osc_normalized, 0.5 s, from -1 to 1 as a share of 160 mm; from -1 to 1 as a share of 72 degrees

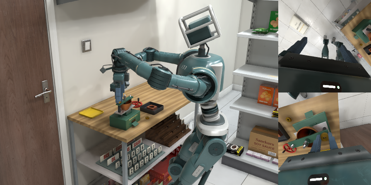R 509 -79 190, 0 0 -100, 51 86 0, 25. L 441 238 354, 0 0 -100, 0 -100 0, 110. Base. Camera 184 1636 904, 11 -93 -35, -99 -11 0

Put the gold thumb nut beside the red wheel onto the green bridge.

[-0.003, 0.003, -0.001, 0.000, 0.000, -0.785, 0.99, 0.000, 0.000, 0.000, 0.000, 0.000, 0.000, -1.00, 0.000, 0.000, 0.000]
